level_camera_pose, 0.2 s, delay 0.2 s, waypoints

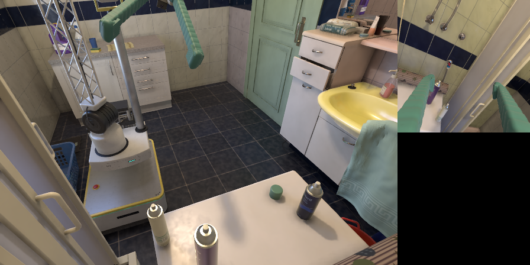R -111 132 518, -2 35 -94, -91 -39 -12, 181. Camera 619, -3 60 80, 100 4 0
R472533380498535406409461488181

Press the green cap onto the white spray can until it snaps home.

R489549377506545411410464476123
